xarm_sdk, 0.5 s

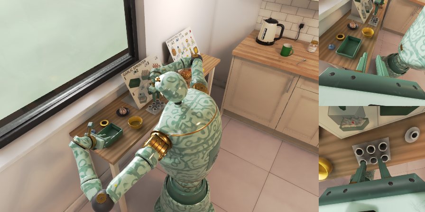R 435 -314 896, 0 1 -100, -13 -99 -1, 34. L 404 246 1021, 3 -82 -57, -100 -4 -1, 26. Base. Camera -282 815 1983, 39 -64 -66, -85 -52 0
right.set_servo_cartesian([435.1, -314.1, 895.8, -179.5, -0.2, -7.3])
right.set_gripper_position(265)
left.set_servo_cartesian([404.0, 246.1, 1021.5, -179.1, -55.0, -88.7])
left.set_gripper_position(198)
base.move(0.0, 0.0, 0.0)

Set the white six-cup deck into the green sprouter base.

right.set_servo_cartesian([436.9, -317.2, 839.0, -179.3, -0.6, -7.3])
left.set_servo_cartesian([404.1, 246.1, 1021.5, -179.1, -55.0, -88.7])
